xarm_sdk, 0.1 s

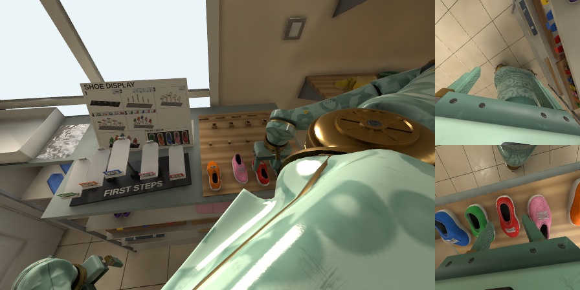R 186 -430 900, 1 0 -100, 69 73 1, 60. L 377 166 768, 0 0 -100, 0 -100 0, 110. Base. Head -50 49. Camera 103 -60 1409, 42 -50 -76, -76 -65 0
right.set_servo_cartesian([185.5, -430.4, 900.3, 179.6, 0.5, 136.7])
right.set_gripper_position(464)
left.set_servo_cartesian([376.6, 166.0, 768.5, 180.0, -0.1, 0.0])
left.set_gripper_position(850)
base.move(0.0, 0.0, 0.0)
head.move(-49.6, 49.1)

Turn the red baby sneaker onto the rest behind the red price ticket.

right.set_servo_cartesian([184.8, -432.6, 883.9, 179.6, 0.5, 136.7])
left.set_servo_cartesian([376.7, 166.3, 768.8, 180.0, -0.1, 0.0])
base.move(-0.1, 0.0, 0.0)
